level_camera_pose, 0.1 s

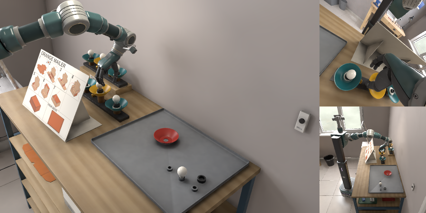R -220 615 1233, -1 100 0, -83 0 -56, 44, tips 15 17 124, 24 76 125, 6 76 125, -10 40 66, -21 39 59. Base. Camera 787, 2 52 86, 100 -3 0
R445654558499600500417500444044t500500500i500500500m500500500r500500500l500500500 B500500500

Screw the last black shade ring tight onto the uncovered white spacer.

R454655548499600500433500426043
